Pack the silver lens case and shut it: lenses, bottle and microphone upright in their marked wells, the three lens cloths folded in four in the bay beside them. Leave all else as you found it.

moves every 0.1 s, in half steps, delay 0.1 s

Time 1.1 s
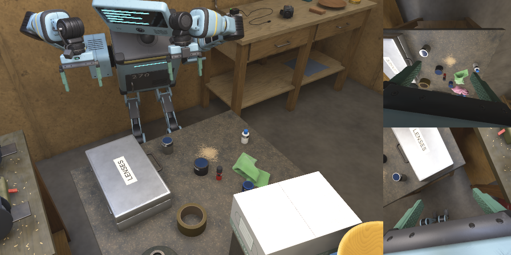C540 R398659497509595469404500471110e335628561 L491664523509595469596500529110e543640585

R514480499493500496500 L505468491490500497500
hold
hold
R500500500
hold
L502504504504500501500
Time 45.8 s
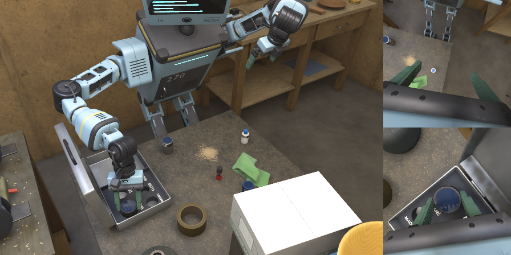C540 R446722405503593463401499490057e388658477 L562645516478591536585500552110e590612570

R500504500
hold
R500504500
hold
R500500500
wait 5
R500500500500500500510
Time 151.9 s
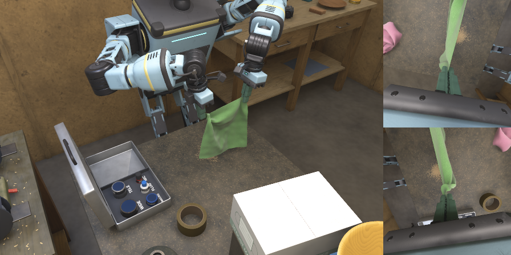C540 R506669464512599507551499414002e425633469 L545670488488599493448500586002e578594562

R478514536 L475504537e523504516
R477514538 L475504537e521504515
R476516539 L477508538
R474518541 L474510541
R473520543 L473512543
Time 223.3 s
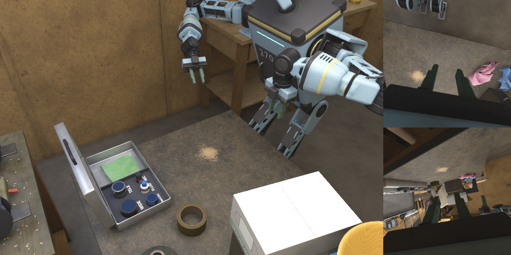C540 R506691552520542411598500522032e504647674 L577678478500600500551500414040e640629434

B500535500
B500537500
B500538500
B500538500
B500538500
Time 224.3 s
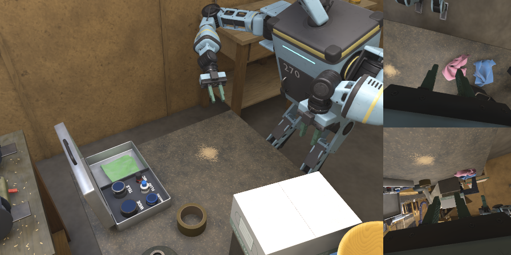C540 R527691517520542411598500522032e524647639 L597678443500600500551500414040e661629399

B500530500
B500527500
B500524500
B500521500
B500518500
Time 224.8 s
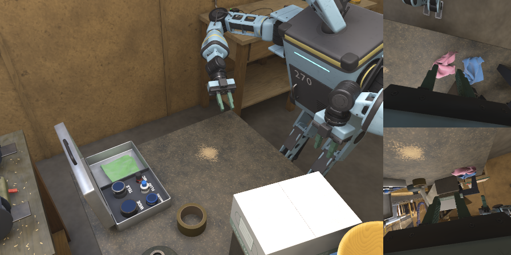C540 R535691503520542411598500522032e532647625 L605678429500600500551500414040e669629385

B500515500
B500511500
B500507500
B500504500
hold
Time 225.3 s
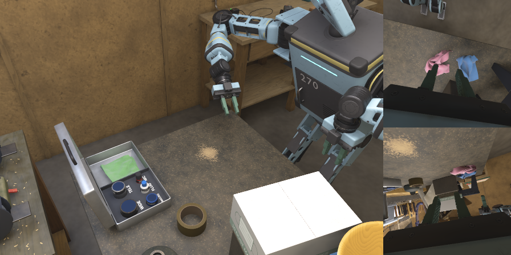C540 R538691497520542411598500522032e536647619 L609678422500600500551500414040e672629379

hold
L501504498503494500493
L503508497506488499500
L504512495506486499493
L504516495506484499500
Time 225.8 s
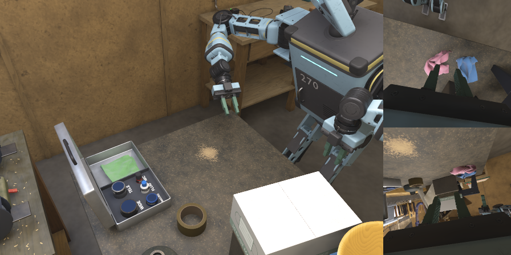C540 R538691497520542411598500522032e536647619 L609679422500600503555502417027e674630379

L505518494507482498500
L505520494508480499500
L505520494508480499500
L506520492508478499500
L505520494510476498500
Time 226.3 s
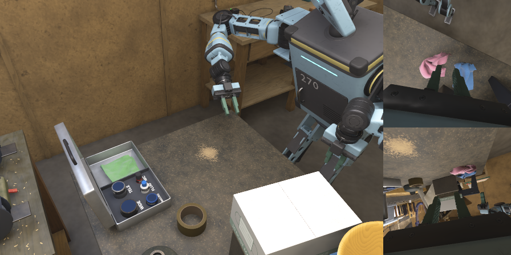C540 R538691496520542411598500522032e536647619 L610684420500600509568506427026e678633379

L505522494510476498500
L505522494510476498500
L507522495510474498500
L504520495511474499500
L504520495511474499500
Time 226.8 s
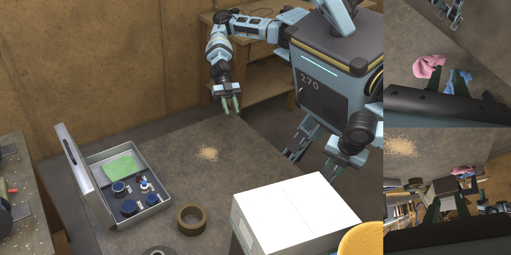C540 R538691496520542411598500522032e536647619 L612690419499598518583511446026e684636379

L504520495511472499500
L504522495511472499500
L504522495511472499500
L503520497511470499500
L503520497511470499500
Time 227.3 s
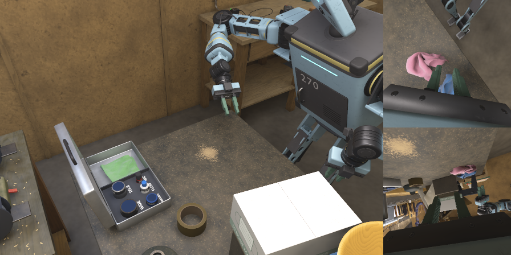C540 R538691496520542411598500522032e536647619 L613696418494596528595514471026e690639381

L503522497511472499500
L503522497511472499500
L501520498511470499500
L501522498513472497500
L501522498511472499500
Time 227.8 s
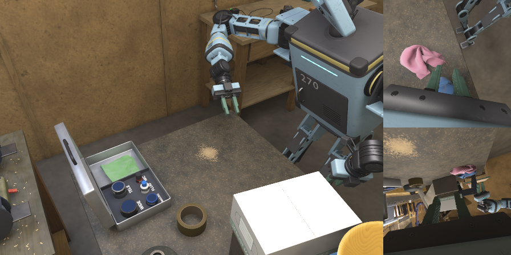C540 R538691496520542411598500522032e536647619 L613701417487592536599514500026e696641383

L501522498510472498500
L500520500510472498500
L500522500511474499500
L501522498511474499500
L501522498511474499500
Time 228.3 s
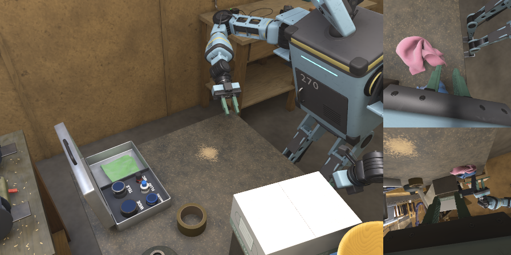C540 R538691496520542411598500522032e536647619 L613708417479589541596511527026e700643385

L500520500508476499500
L500522500508478499500
L500522500508478499500
L500522500508478499500
L498520499508480499500
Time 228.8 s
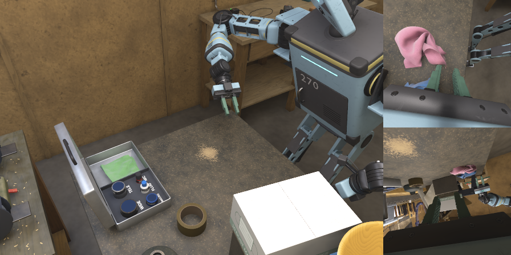C540 R538691496520542411598500522032e536647619 L613714417470585543587506549026e703643386

L501522498507482498500
L501522498506482499500
L500520500506484499500
L500518500506488499500
L500514500503492500500
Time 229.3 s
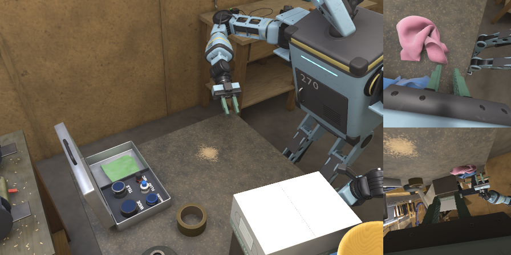C540 R538691496520542411598500522032e536647619 L613719416464583543577501563026e705644387

L500510500
hold
hold
hold
L497508503
L494516508
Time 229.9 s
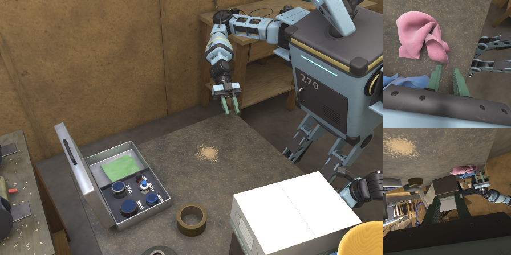C540 R538691496520542411598500522032e536647619 L613722416462582543575500566026e704644386

L492518509
L491518508
L491518508
L492518509
L492516509
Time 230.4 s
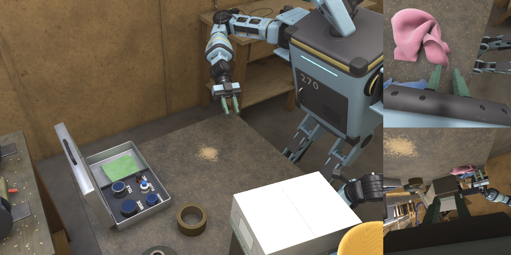C540 R538691496520542411598500522032e536647619 L611726419462582543575500566026e700646384

L492516509
hold
L499504502
L500500500
hold
hold
